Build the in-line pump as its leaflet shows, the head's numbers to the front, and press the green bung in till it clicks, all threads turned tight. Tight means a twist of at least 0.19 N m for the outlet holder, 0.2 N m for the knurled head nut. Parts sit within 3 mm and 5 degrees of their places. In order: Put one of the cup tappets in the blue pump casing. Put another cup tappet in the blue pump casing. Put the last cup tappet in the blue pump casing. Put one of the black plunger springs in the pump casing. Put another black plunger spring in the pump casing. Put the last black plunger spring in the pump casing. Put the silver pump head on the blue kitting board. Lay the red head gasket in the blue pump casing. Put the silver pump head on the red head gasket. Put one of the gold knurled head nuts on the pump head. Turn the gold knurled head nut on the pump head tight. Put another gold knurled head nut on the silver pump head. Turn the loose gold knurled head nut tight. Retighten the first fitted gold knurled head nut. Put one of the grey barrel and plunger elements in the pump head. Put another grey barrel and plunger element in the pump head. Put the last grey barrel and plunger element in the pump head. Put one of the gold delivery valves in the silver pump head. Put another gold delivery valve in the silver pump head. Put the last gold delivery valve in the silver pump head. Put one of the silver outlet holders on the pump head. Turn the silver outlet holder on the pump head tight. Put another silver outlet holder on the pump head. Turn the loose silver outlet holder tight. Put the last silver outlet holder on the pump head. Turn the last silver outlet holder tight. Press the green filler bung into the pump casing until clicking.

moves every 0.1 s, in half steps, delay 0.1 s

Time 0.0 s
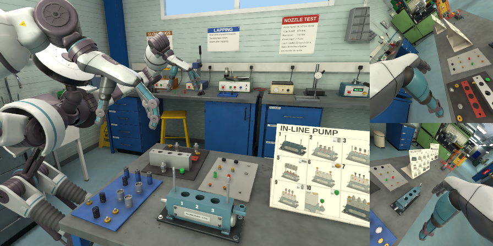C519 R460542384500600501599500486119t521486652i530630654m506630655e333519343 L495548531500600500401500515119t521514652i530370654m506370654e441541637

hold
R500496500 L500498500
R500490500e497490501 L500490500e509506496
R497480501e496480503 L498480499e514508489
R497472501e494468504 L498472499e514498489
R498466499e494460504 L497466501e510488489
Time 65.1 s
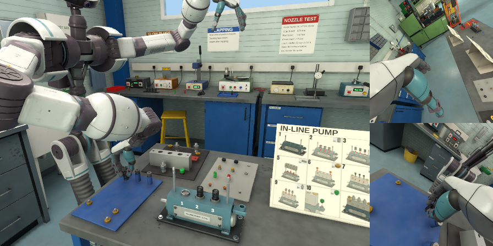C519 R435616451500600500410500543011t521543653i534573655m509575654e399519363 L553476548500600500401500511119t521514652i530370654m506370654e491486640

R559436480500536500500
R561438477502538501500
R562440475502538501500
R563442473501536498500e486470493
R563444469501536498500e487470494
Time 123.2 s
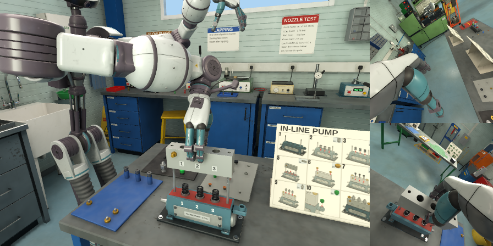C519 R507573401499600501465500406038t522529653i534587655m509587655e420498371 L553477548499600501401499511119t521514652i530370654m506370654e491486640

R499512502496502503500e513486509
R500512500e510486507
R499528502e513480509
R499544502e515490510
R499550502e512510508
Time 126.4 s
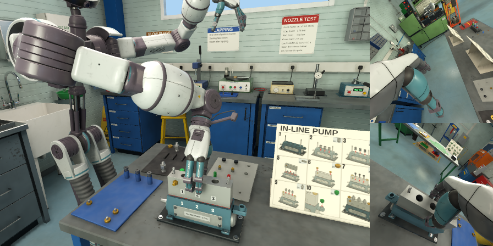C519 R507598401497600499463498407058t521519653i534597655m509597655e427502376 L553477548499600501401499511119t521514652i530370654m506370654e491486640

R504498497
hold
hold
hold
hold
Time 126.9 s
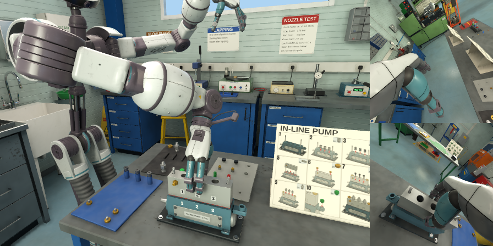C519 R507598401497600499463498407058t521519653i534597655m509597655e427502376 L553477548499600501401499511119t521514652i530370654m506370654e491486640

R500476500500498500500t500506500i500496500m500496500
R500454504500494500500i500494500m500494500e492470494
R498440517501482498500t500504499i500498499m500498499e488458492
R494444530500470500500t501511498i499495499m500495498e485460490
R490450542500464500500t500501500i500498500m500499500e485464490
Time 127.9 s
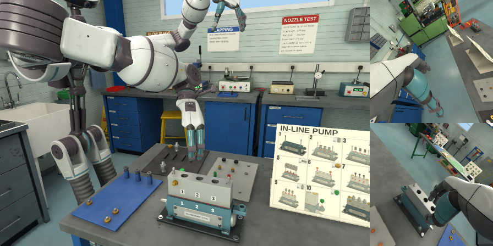C519 R503578419498600498511498401044t522526653i533591654m509590655e422487373 L553477548499600501401499511119t521514652i530370654m506370654e491486640

R486482564502462501500
R484486563500464500500
R488484563501464498500
R486488564502464501500
R486492564502462501500e504486506
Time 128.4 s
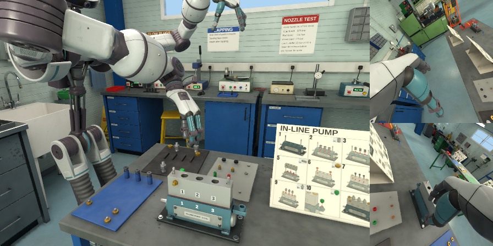C519 R499574434499600497541498409045t522526653i533591654m509591655e422484373 L553477548499600501401499511119t521514652i530370654m506370654e491486640

R487492565503462499500e504484506
R486492564503464499500e505488507
R484496563502464501500e508494506
R486498564500462500500e510494507
R487498565500462500500e510496507
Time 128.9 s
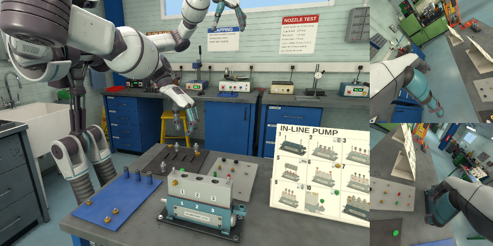C519 R495572452500600498570498429045t522526653i533591654m509591655e424481375 L553477548499600501401499511119t521514652i530370654m506370654e491486640

R486500564502464501500e512496508
R486502564502464501500e512496508
R486504564503462499500e512500508
R487502565503462499500e512498511
R486508564502462501500e514502512
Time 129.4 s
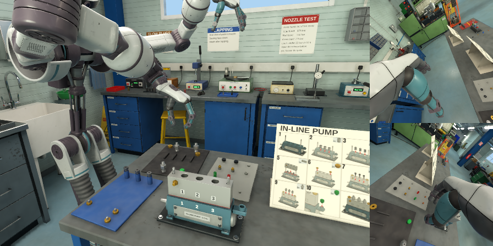C519 R490573471501600498592499461045t522526653i533591654m509591655e429480379 L553477548499600501401499511119t521514652i530370654m506370654e491486640

R486508563502464501500e516502513
R486508564502464501500e518504513
R486510564502462501500e520506514
R488510563503462499500e519506516
R488514563503464499500e521508517
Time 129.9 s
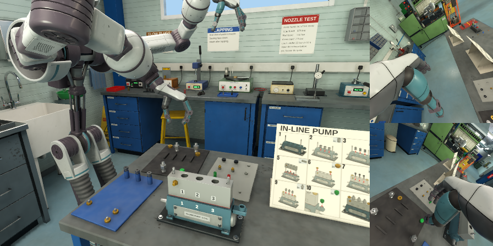C519 R486575487501600498600499491045t522526653i533591654m509591655e434480383 L553477548499600501401499511119t521514652i530370654m506370654e491486640

R488514563503464499500e521508520
R486516564502462501500e523508521
R486520563502462501500e523510521
R489522562502462501500e524510523
R490522560502464501500e526510524
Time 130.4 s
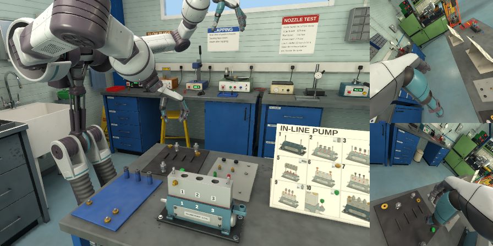C519 R482579504501600499597499526045t522526653i533591654m509591655e440481389 L553477548499600501401499511119t521514652i530370654m506370654e491486640

R488526559502464501500e527512527
R488528559502462501500e529514528
R488528559502462501500e529510532
R487534556502464501500e529512535
R490536555502464501500e529510537
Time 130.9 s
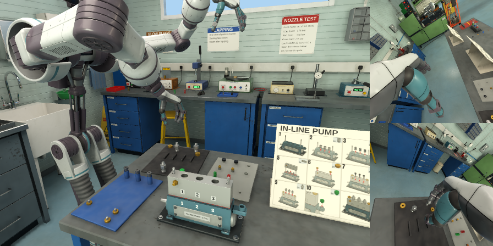C519 R478587520501600499582500558045t522526653i533591654m509591655e448484398 L553477548499600501401499511119t521514652i530370654m506370654e491486640

R492540552502462501500e530512538
R491542549502462501500e531510540
R491548545502464501500e530512542
R493550541502464501500e526524538
R493554537502464501500e520544528
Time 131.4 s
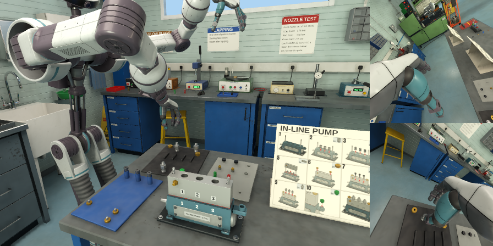C519 R475599534500600500554500584045t522526653i533591654m509591655e458487412 L553476548499600501401499511119t521514652i530370654m506370654e491486640

R494560530500464500500e518554522
R497562523500462500500e515546523
R497562519502464501500e515538528
R499556511502476501500e508544515
R497550505500490500500e500554500
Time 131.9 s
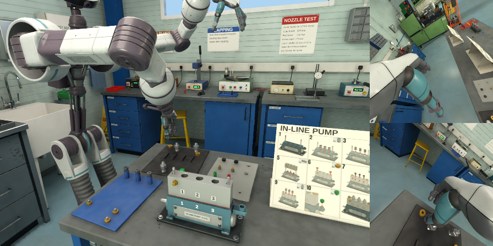C519 R474614540500600500526500596045t522526653i533591654m509591655e462497418 L553477548499600501401499511119t521514652i530370654m506370654e491486640

R498530499500498500500e496540494
Re496514496
hold
hold
hold
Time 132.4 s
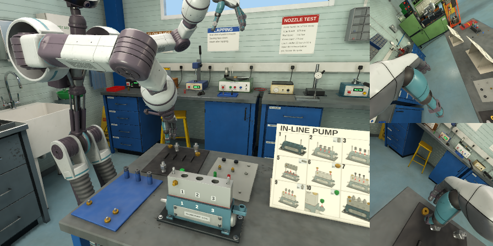C519 R474619540500600500524500597045t522526653i533591654m509591655e462504418 L553476548500600501401499511119t521514652i530370654m506370654e491486640

hold
R502500501
hold
R499500502
hold
hold
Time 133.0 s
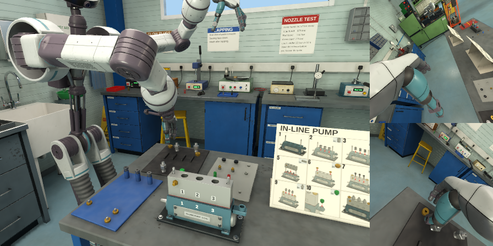C519 R474619541500600500524500597045t522526653i533591654m509591655e462504418 L553477548499600501401499511119t521514652i530370654m506370654e491486640

hold
R499512497t500504500i500497500m500496500e496520494
R497524496t500505500i500496500m500495500e490540488
R497534496t500505500i500496500m500495500e486556484
R499534497t500504500i500496500m500495500e483560485
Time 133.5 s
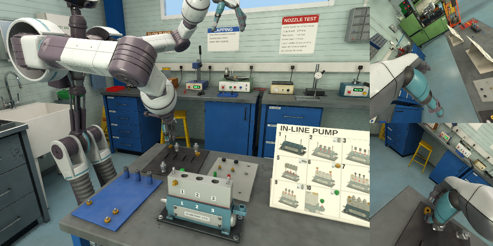C519 R473623541500600500524500597037t522529653i533588654m509587655e461509417 L553477548499600501401499511119t521514652i530370654m506370654e491486640

R498532499t500504500i500496500m500495500e484558487
R501524498t500504500i500496500m500495500e488544489
R501512498t499504500i500496500m500495500e492524494
R499504502t499504500i500496500m500495500e496510498
Rt500505500i500496500m500495500e497504501
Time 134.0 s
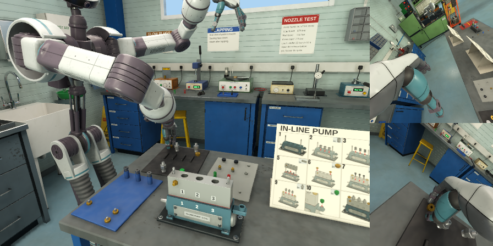C519 R473628540500600500524500597025t521534654i533581654m509578655e458520414 L553477548499600501401499511119t521514652i530370654m506370654e491486640

Rt500506500i500496501m500494500
Rt500507499i500496500m500494499
Rt500508499i500495500m500500499
Rt500504499i500494500
Ri500495500
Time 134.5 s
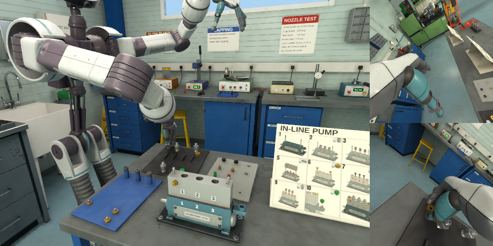C519 R473628540500600500524500597019t521535654i534575655m509575654e458520414 L553477548499600501401499511119t521514652i530370654m506370654e491486640

Rt501510498i500498499m500496499
Rt501518495i499496497m500493498
Rt502523493i498493497m499491497
hold
R502500501
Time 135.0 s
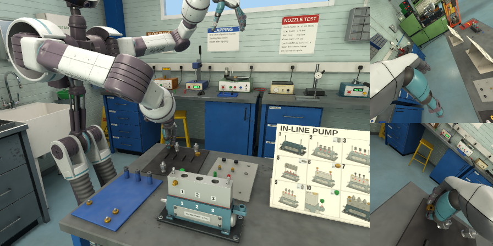C519 R473628540500600500524500597016t521538653i533575655m509574654e458520414 L553477548499600501401499511119t521514652i530370654m506370654e491486640

R501480498500498500500i499491497e493500487
R504456493500496500500t501519495e489488477
R510434471500492500500
R518422451500488500500
R523424433502484501500
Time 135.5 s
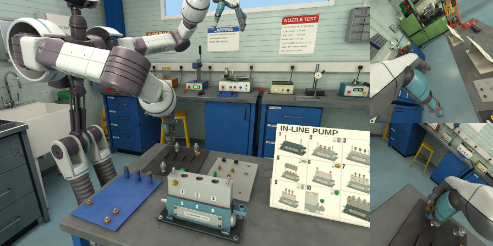C519 R475618536501600500520500598015t521538653i534575655m508574654e456515410 L553477548499600501401499511119t521514652i530370654m506370654e491486640

R527434424502484501500e479396462
R532444415499484502500e453464434
R532450406498484504500
R534452401499484502500
R534456401499484502500
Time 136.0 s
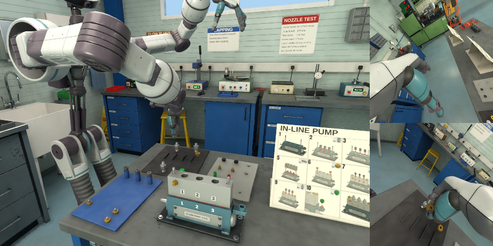C519 R483601514501600500505500600015t521538654i534575655m508574654e448496396 L553477548499600500401499511119t521514652i530370654m506370654e491486640

R532462402499484502500e442520442
R534464401499482502500e448512452
R535468399499482502500e456508462
R535470399499484502500e462506469
R536470397499484502500e468504475
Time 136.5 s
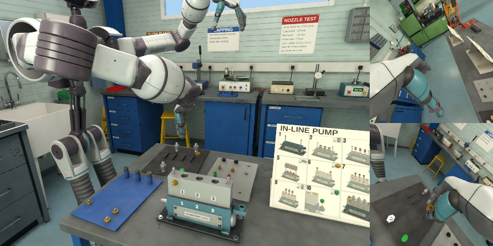C519 R493591488501600501489499599015t521538654i534575655m508574654e433500381 L553477548499600500401499511119t521514652i530370654m506370654e491486640

R536472397499484502500e476500481
R536474397499484502500e480498486
R536476397497484501500e487496491
R536476397497484501500m500490496e492496494
R536480397496484503500e498496499
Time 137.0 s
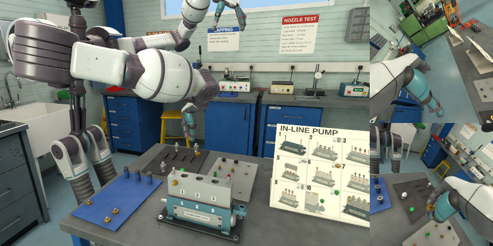C519 R503584461501600501474499597015t521538654i534575655m509574654e425501375 L553476548500600501401499511119t521514652i530370654m506370654e491486640

R537482395497484501500e504496502
R537480395497484501500e506494505
R535486395497484501500e513498509
R537486395497484501500e519496512
R537488395497484501500e525498517
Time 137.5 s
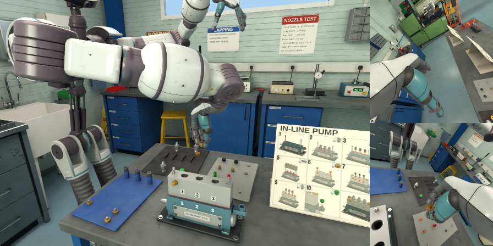C519 R514578430501600501458499591016t521538654i534574655m509574654e426500375 L553477548499600501401499511119t521514652i530370654m506370654e491486640

R537492395497482501500e529500522
R537494395497482501500e536500527
R536500397496484500500e542502532
R534506401496486500500e547500539
R532512411496486500500e551504546
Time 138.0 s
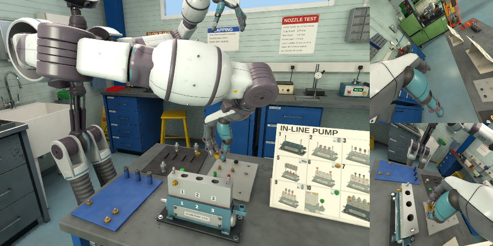C519 R523577406501600502446499584016t521538654i534574655m509574654e433501381 L553477548499600501401499511119t521514652i530370654m506370654e491486640

R522526439e541516539
R512532468495496502500e524518523
R505520487
R502508496t503518495m499490495
R501498498498500499500
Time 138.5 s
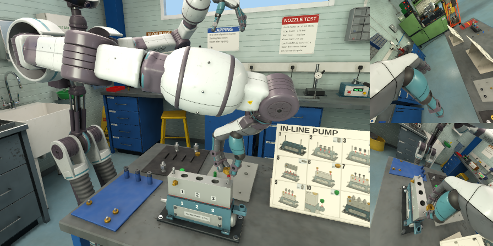C519 R528583394500600501441499581016t521538654i534574655m509574654e441505389 L553477548499600501401499511119t521514652i530370654m506370654e491486640

hold
hold
R500502500
hold
R498502499
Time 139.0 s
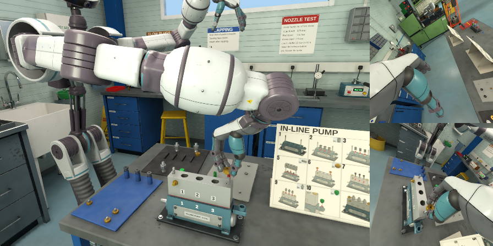C519 R528582394500600500441500581015t522538654i534574655m509573654e441505389 L553477548499600501401499511119t521514652i530370654m506370654e491486640

hold
R500500500
Rt500519494
hold
R501504498
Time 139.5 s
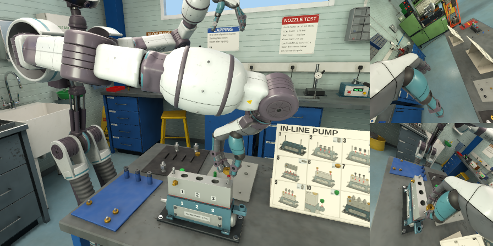C519 R528582394500600500441500581015t522538654i534574655m509573654e441505389 L553477548499600501401499511119t521514652i530370654m506370654e491486640

R504510497
R504516497
R503518499
R500520500
R499524502
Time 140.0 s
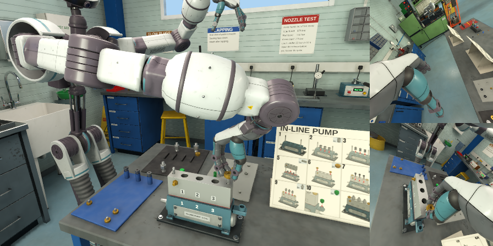C519 R528586394500600500442500581015t522538654i534574655m509573654e442507390 L553477548499600501401499511119t521514652i530370654m506370654e491486640

R499522502
hold
hold
R499502502
hold
R499502502500520500500
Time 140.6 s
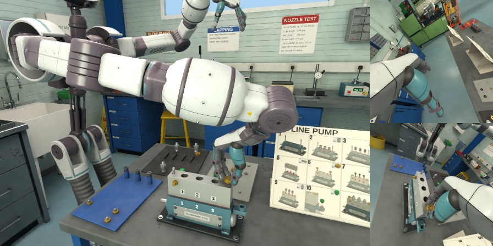C519 R528589394500600500442500581016t521537654i534574654m509573653e443509391 L553477548499600501401499511119t521514652i530370654m506370654e491486640

R500502500500560500500e450494452
R500502500500592500500
R498502499501604498500e396488414
R496502498502606496500
R496502498502604496500e386476425
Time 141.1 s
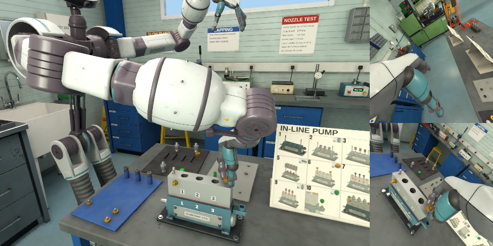C519 R528590394499600498515502599015t520538653i534574654m508572653e423506373 L553477548499600501401499511119t521514652i530370654m506370654e491486640

R496502498504600496500
R496502498503590495500t504519495i498491497m500492497e416462453
R496502498502582496500
R498502499502568496500e460446482
R498502499502554496500
